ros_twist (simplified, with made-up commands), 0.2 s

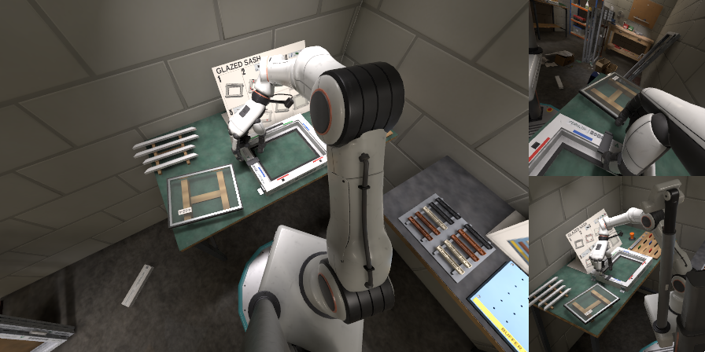R 401 369 90, -19 -17 -97, -74 67 3, 39, tips 21 24 176, 21 108 178, 9 62 106, -14 57 94, -31 56 84. Base. Camera 4 179 698, 46 15 -87, 32 -95 0

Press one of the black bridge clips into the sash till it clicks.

twist: {linear: {x: 0.002, y: -0.004, z: -0.015}, angular: {x: -0.10, y: 0.10, z: 0.02}}
gripper: {position: 0.038}
thumb: {thumb_x: 0.000, thumb_y: 0.000, thumb_z: 0.000}
index: {index_x: 0.000, index_y: 0.000, index_z: 0.000}
middle: {middle_x: 0.000, middle_y: 0.000, middle_z: 0.000}
ring: {ring_x: 0.000, ring_y: 0.000, ring_z: 0.000}
little: {little_x: 0.000, little_y: 0.000, little_z: 0.000}
cmd_vel: {linear: {x: 0.000, y: 0.000}, angular: {z: 0.00}}
